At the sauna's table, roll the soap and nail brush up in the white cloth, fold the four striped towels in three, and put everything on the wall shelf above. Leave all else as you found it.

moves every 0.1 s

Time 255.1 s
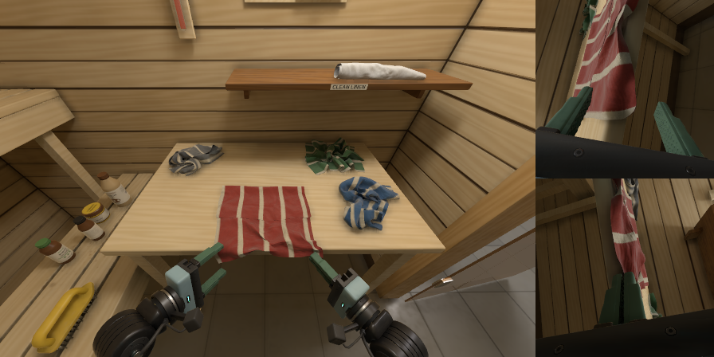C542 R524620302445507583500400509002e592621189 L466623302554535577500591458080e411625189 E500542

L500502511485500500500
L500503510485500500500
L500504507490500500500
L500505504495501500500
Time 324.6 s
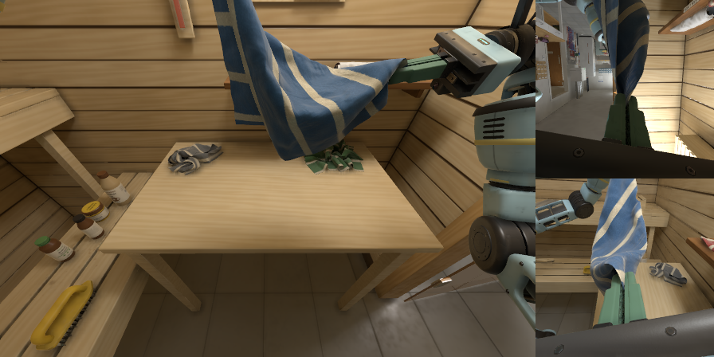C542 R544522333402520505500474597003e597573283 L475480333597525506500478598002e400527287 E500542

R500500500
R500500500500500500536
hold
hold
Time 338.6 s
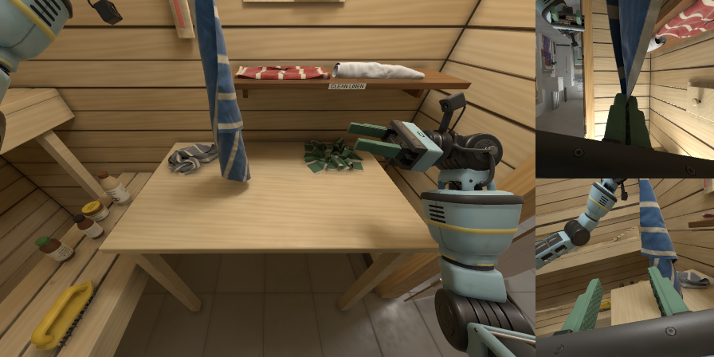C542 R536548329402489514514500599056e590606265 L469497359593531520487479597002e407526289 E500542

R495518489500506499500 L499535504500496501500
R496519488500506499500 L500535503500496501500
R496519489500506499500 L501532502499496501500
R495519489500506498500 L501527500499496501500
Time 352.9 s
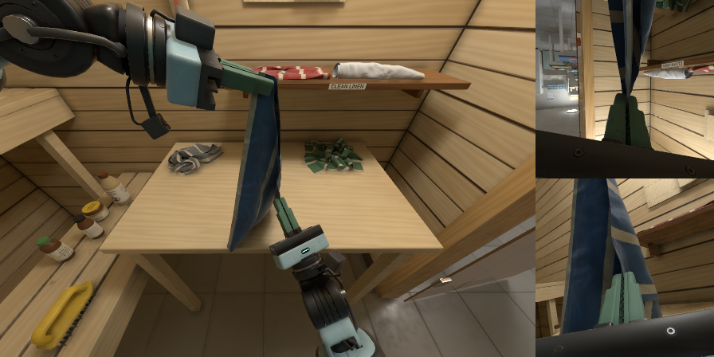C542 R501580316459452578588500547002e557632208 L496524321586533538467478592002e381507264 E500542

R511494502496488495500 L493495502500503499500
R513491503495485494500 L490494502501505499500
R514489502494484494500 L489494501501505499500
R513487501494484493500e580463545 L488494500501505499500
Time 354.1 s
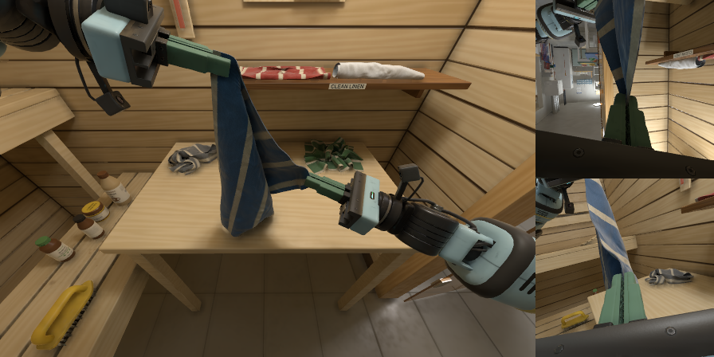C542 R515565315409487540540499591002e629576250 L482518320593530522485477596002e372526266 E500542

R504487498497492492500 L492498499500503498500
R504487498497492492500 L491498498500503498500
R504486498497493491500 L491498497499503498500
R504485497498494490500 L491498497499503498500
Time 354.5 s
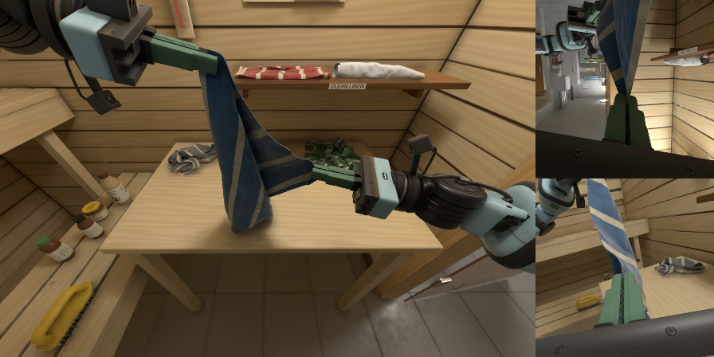C542 R517559315405500530530499595002e632557253 L478517320595527517489477597002e370529265 E500542

R504484497498494490500 L490498497499503497500
R505480496497493489500e500465500 L489498496499504497500
R505477496496492487500e498467500 L487498494498504497500
R505474495496492485500e495465502 L486498493498504496500
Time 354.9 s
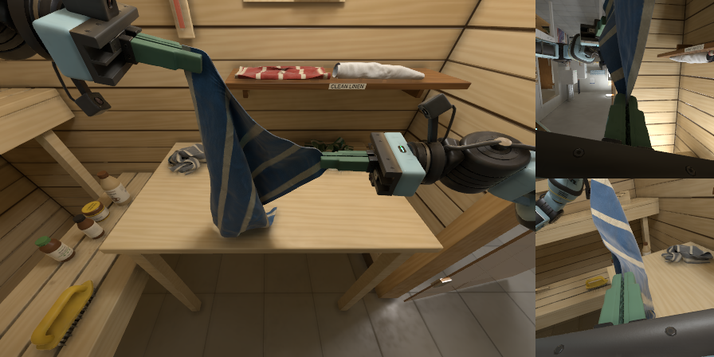C542 R519551313404517520520499598002e632541253 L473516318596524512493480598002e368533263 E500542

R505471494496492484500 L485498491499505496500
R505470493495491484500 L486498490499505496500
R503470493495491485500 L487498490498505496500
R502470491495492484500 L489499488497504496500
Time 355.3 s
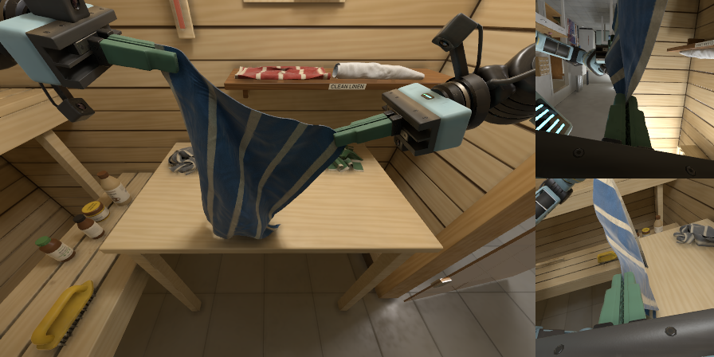C542 R522539311408540507508502600002e628527255 L467515314598518505498482598002e365537260 E500542

R501470489495494484500e485476510 L490499486497502497500
R501470484496496484500e486484511 L491499481497501497500
R501470479496496484500e485484511 L492500476497501497500
R500469475495496484500e483483512 L493500472496501496500
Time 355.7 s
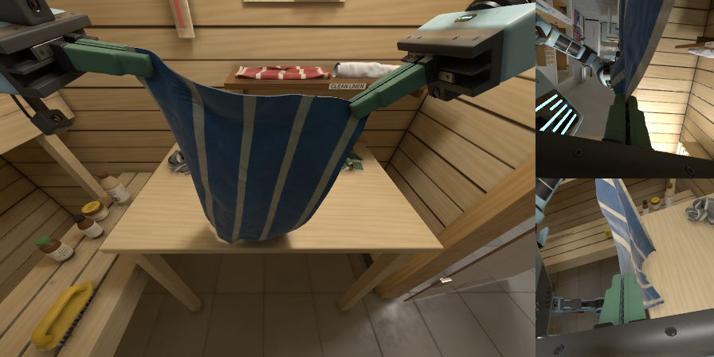C542 R522526305421561497502508600002e622518259 L463515306599513502500486599002e360539254 E500542

R499470473495496484500e480483514 L493501471496501496500
R499475476496497486500e482488513 L495501475497501497500
R499481482497498490500e485491511 L497500481498501498500
R500490490498498495500 L499500489
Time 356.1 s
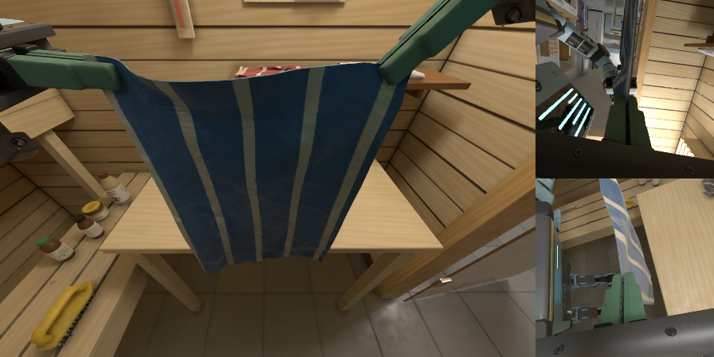C542 R522515295435575490501513599002e615512265 L461515295600509501500491600002e356541246 E500542

hold
hold
R500501501500500500500
hold
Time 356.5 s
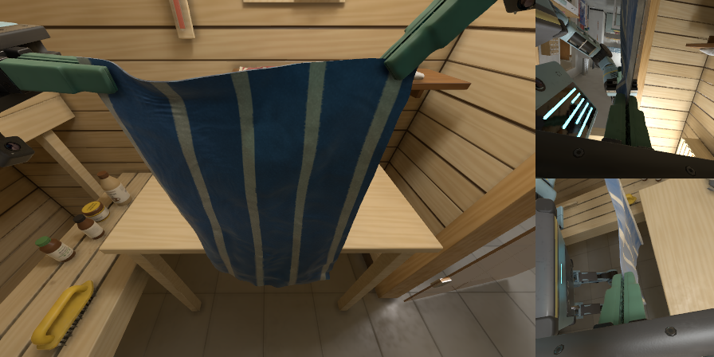C542 R522514294436576489500514599002e614512265 L461515294600508501500491600002e356542245 E500542

hold
hold
hold
hold
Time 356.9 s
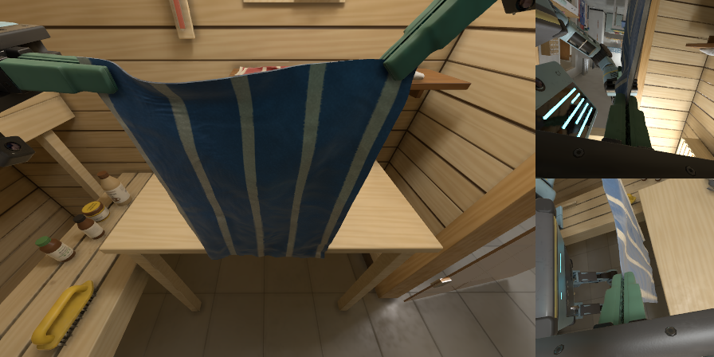C542 R522514294436576489500514599002e614512265 L461515294600508501500491600002e356542245 E500542

hold
hold
hold
hold
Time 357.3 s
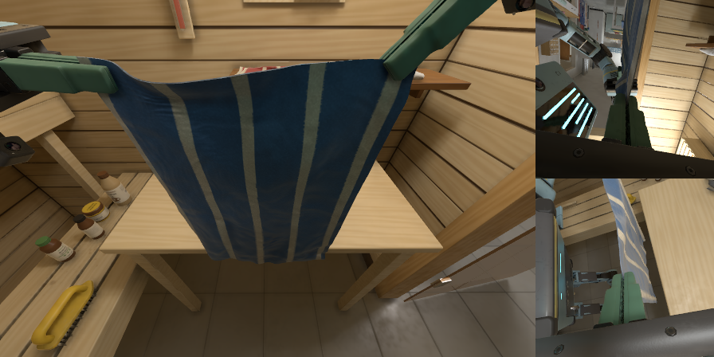C542 R522514294436576489500514599002e614512265 L461515294600508501500491600002e356542245 E500542

hold
hold
hold
hold
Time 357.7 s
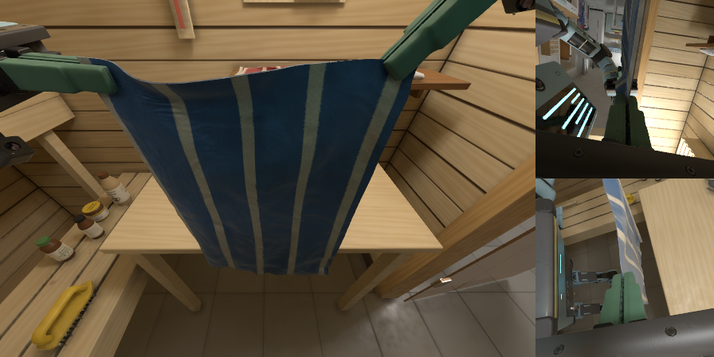C542 R522514294436576489500514599002e614512265 L461515294600508501500491600002e356542245 E500542

hold
hold
hold
hold
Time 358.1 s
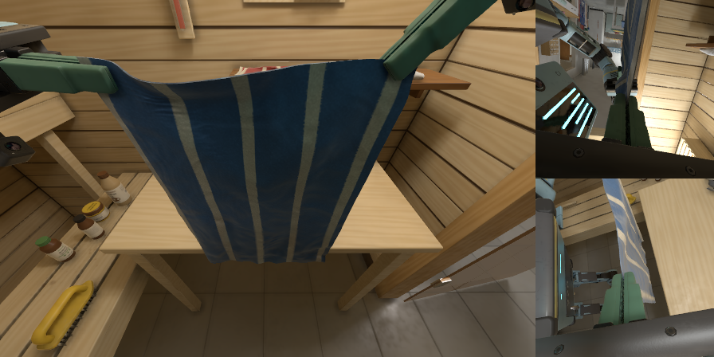C542 R522514294436576489500514599002e614512265 L461515294600508501500491600002e356542245 E500542

hold
hold
hold
hold
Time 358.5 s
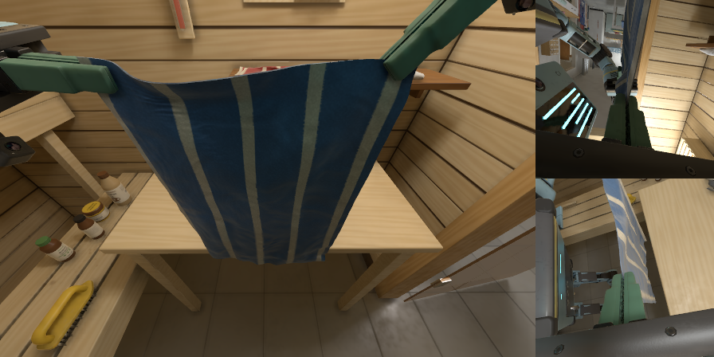C542 R522514294436576489500514599002e614512265 L461515294600508501500491600002e356542245 E500542

hold
hold
hold
hold
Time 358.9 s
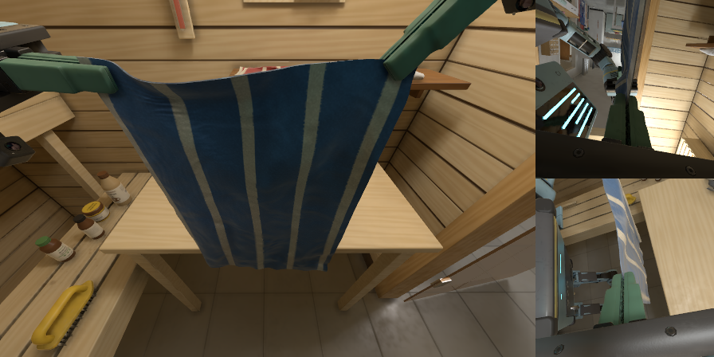C542 R522514294436576489500514599002e614512265 L461515294600508501500491600002e356542245 E500542

hold
hold
hold
hold
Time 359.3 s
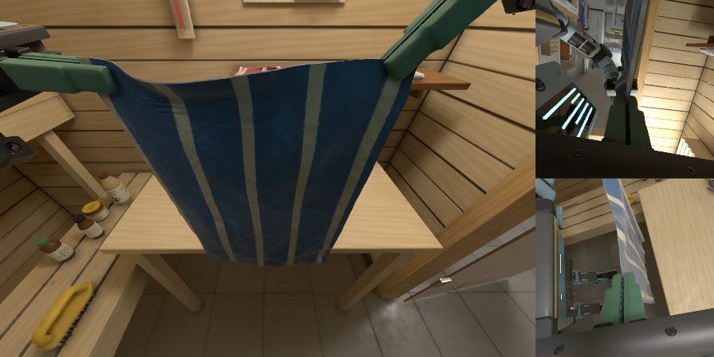C542 R522514294436576489500514599002e614512265 L461515294600508501500491600002e356542245 E500542

hold
hold
hold
hold
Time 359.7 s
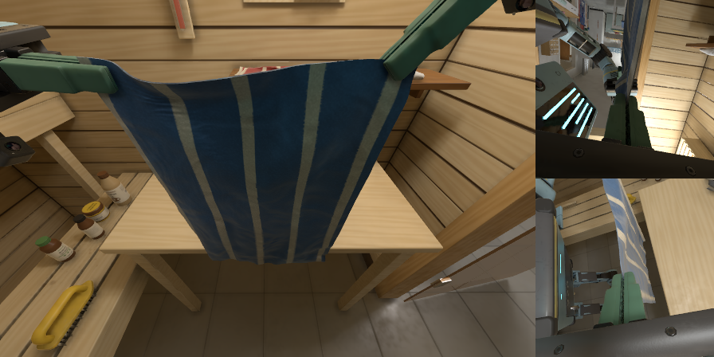C542 R522514294436576489500514599002e614512265 L461515294600508501500491600002e356542245 E500542

hold
hold
hold
hold
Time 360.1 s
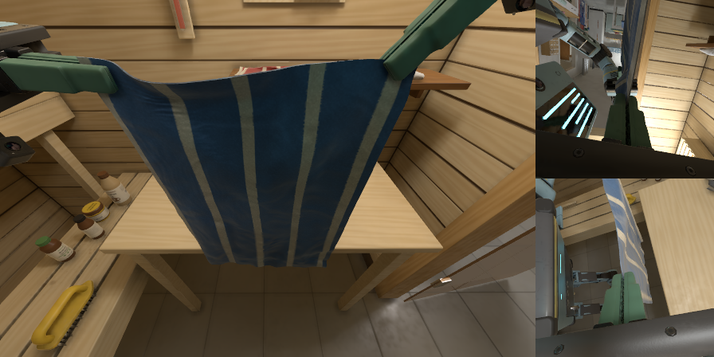C542 R522514294436576489500514599002e614512265 L461515294600508501500491600002e356542245 E500542

hold
hold
hold
hold
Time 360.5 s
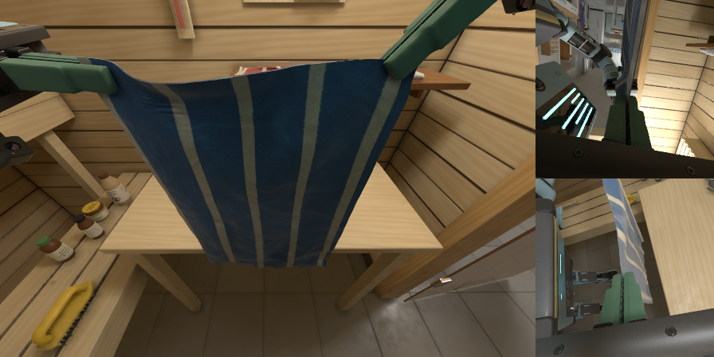C542 R522514294436576489500514599002e614512265 L461515294600508501500491600002e356542245 E500542

hold
hold
hold
hold
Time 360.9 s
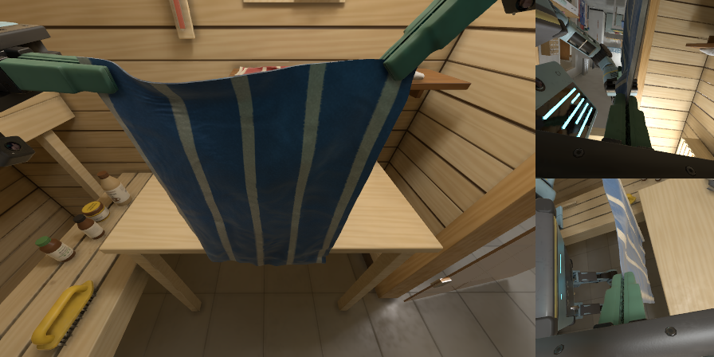C542 R522514294436576489500514599002e614512265 L461515294600508501500491600002e356542245 E500542

hold
R500511500e503510503 L500511500
R500524500e506519506 L499524500
R500538501499500500500 L499537501
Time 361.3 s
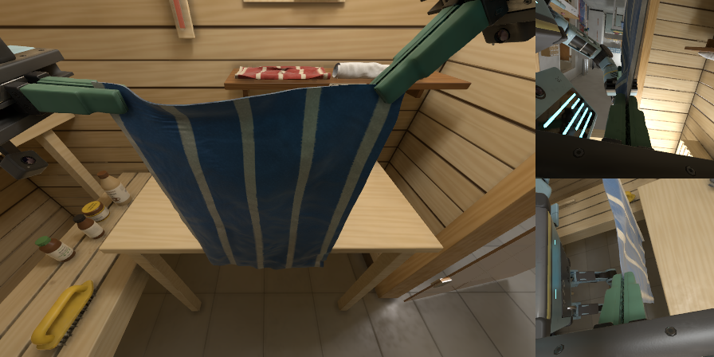C542 R522521294436576489500514599002e615516266 L461522294600508501500491600002e355543243 E500542

R500546502498500499500 L499545501
R501549502 L499548502
R501546503499500499500 L499546503500500501500
R500544503499500499500e509516497 L500544502
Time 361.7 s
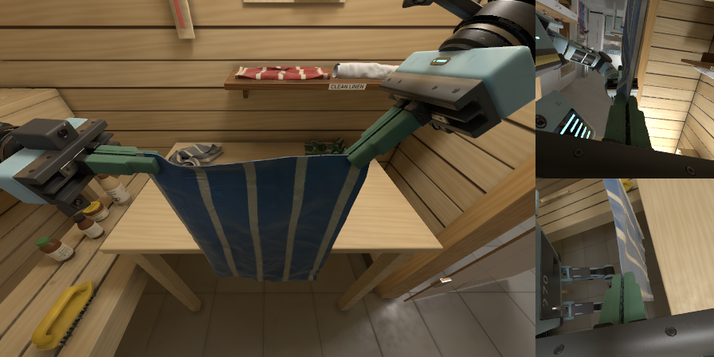C542 R522542295437577488500516599002e619526267 L461542295600508501500491600002e354549240 E500542

R500542503499500499500 L499541503
R500539504499500499500 L499538504
R500536506499500499500 L499536505
R501534507498500499500 L500534507499500501500
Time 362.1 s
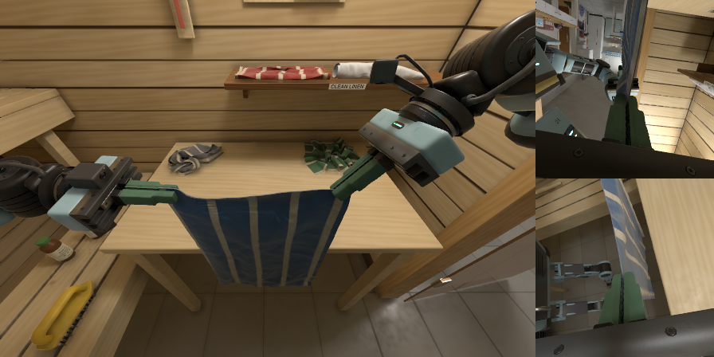C542 R522558297438577486500517598002e621532267 L460558297600509501500491600002e354554239 E500542

R501533510498500499500 L500532510
R500532518497500498500 L500532517498500500500
R500530526497500498500e490509513 L500531526498499500500e508511518
R500527532496500499500e487508515 L500528532497499500500e511511523
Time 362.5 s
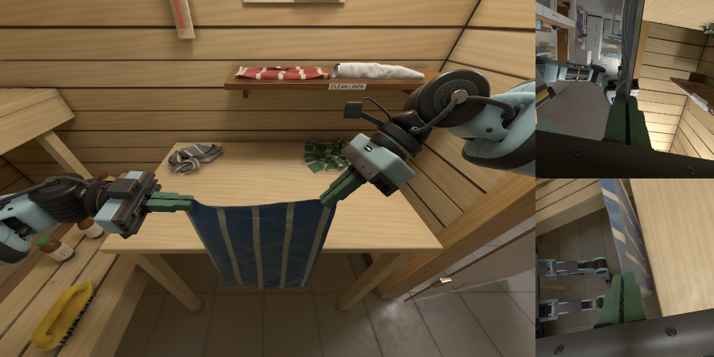C542 R522572305440578483500522598002e619538270 L460572305600509501500494600002e356559244 E500542

R500523535497500499500 L500523535e513511525
R500516535498500499500 L500516535498500501500e514509525
R500509535499500499500 L500509535498499501500e515506525
R500503534501500499500 L500503534498498501500e513503521
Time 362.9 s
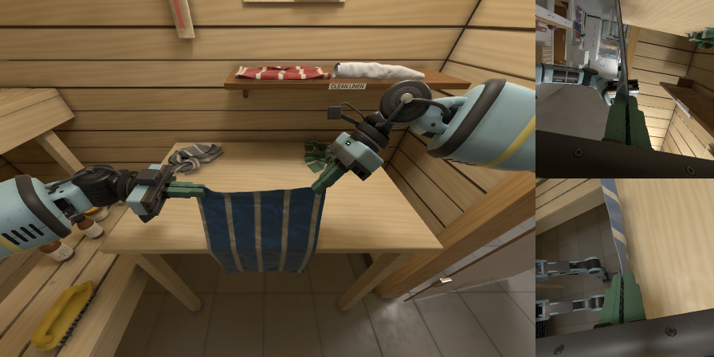C542 R522577319441578480500525597002e612540278 L460577318600509501499496600002e362563255 E500542

R500501534503500499500 L500500534498497501500e513501520
R500499535504500499500 L499499535499497501500e514500520
R500500535505500499500 L500500535499497501500
R500500534505500499500 L500500535499496501500
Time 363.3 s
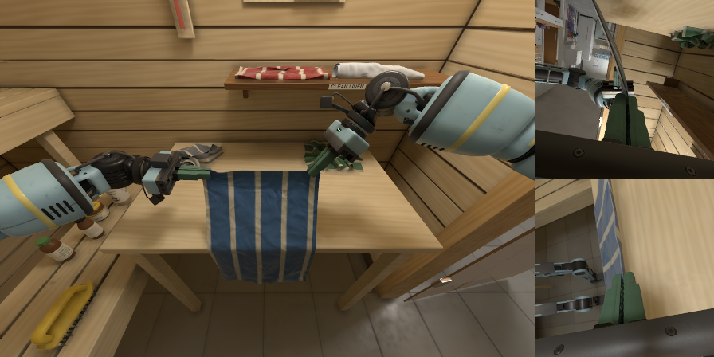C542 R522578336442580485500519598002e604540284 L460578335599511505495499600002e368563264 E500542

R500500533505500500500 L500500533498496501500
R501499531505500500500 L500499531499496501500
R501499529505500499500 L500498529499497502500
R500498527506500499500 L500497528499497502500
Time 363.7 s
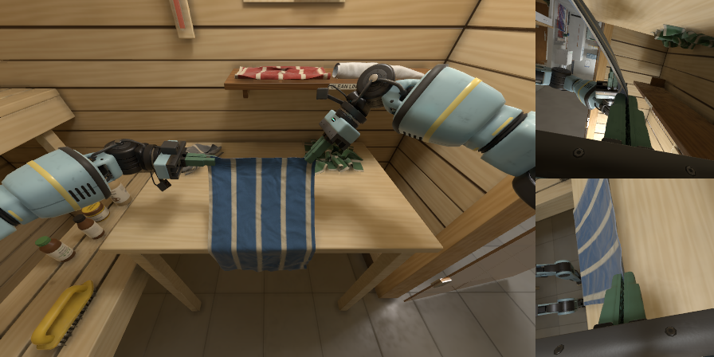C542 R522577349443581491500511599002e595541288 L460577349599513509490500600002e375563272 E500542

R500496526507501500500 L500496527500497502500
R500494525507501500500 L500494525500497502500
R500492524507500500500 L500492524500496502500
R500491522507500500500 L499491522500496501500
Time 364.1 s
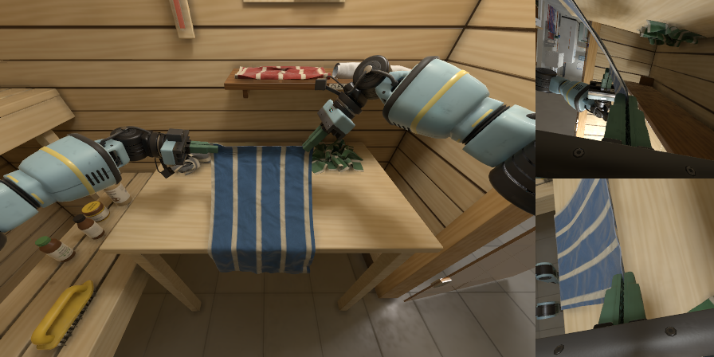C542 R522575360443582499500501600002e589540291 L460575360598516514486500599002e382561278 E500542

R500491521507500500500 L499491520499497501500
R500492516506500500500 L500491516499497501500
R501494511505500500500 L500494512500498501500
R500497506 L500497506
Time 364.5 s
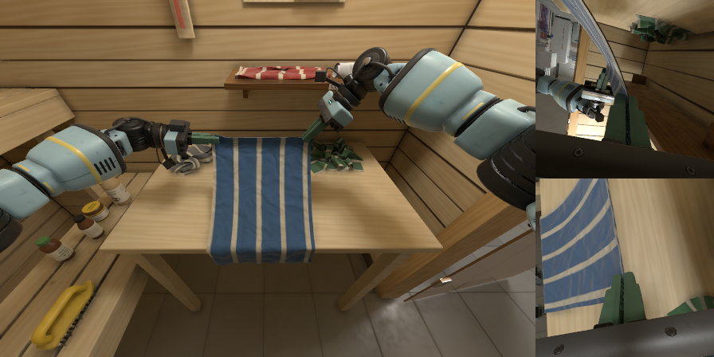C542 R522572366442582506500493600002e584538293 L460572366597517517483500599002e386558282 E500542

R500499502
hold
hold
hold
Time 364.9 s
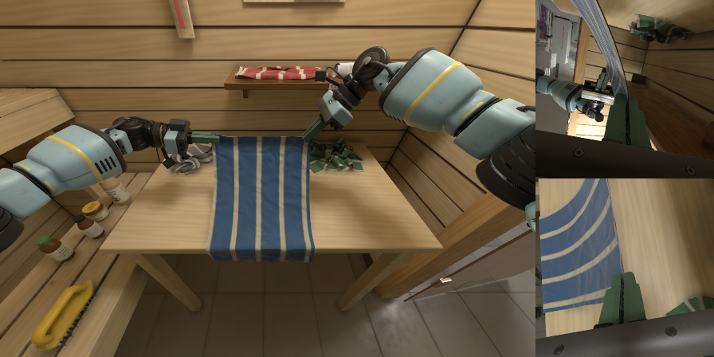C542 R522571366442582506500493600002e584538293 L460572366597517517483500598002e387558282 E500542

hold
hold
hold
hold
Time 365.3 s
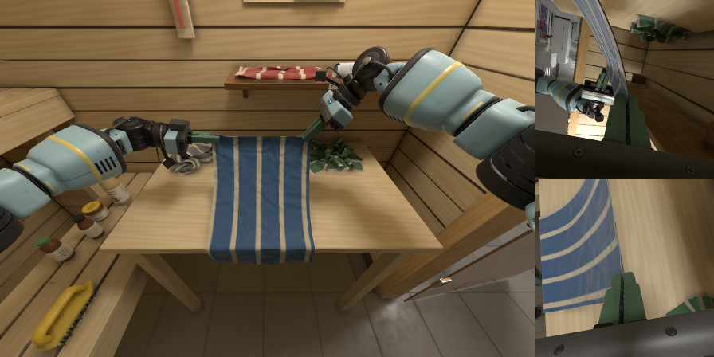C542 R522571366442582506500493600002e584538293 L460572366597517517483500599002e387558282 E500542

hold
hold
hold
hold
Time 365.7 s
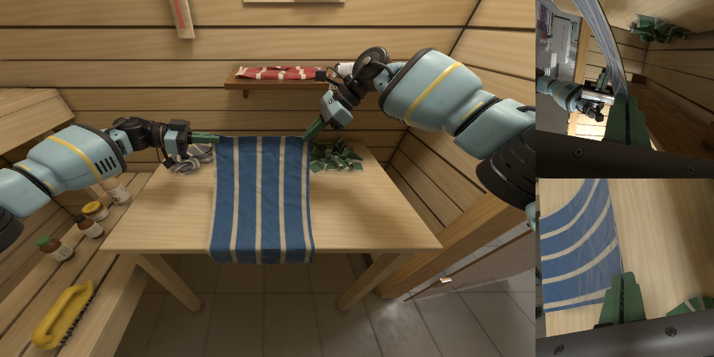C542 R522572366442582506500493600002e584538293 L460572366597517517483500599002e387558282 E500542

hold
hold
hold
hold
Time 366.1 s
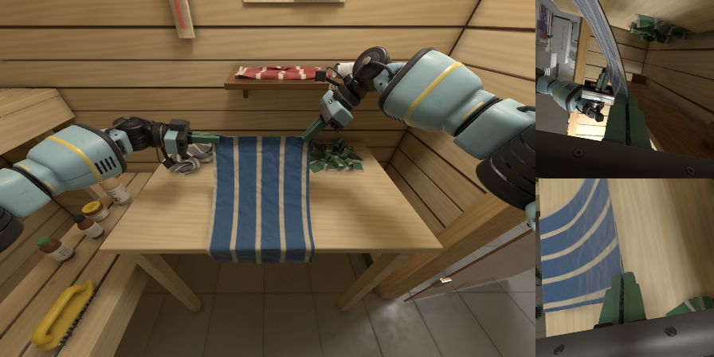C542 R522572366442582506500493600002e584538293 L460572366597517517483500599002e387558282 E500542

hold
hold
hold
hold
